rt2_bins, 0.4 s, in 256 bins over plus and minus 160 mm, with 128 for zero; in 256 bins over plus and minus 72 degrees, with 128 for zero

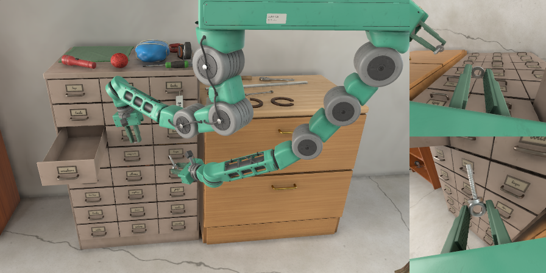R 294 395 610, 68 67 -29, 73 -60 32, 30. L 296 555 738, -2 -22 -98, 23 95 -22, 23. Base. Camera -991 304 1416, 89 -3 -45, -2 -100 1

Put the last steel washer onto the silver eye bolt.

0 128 128 128 128 128 128 207 127 59 110 119 136 150 213 128 128 128
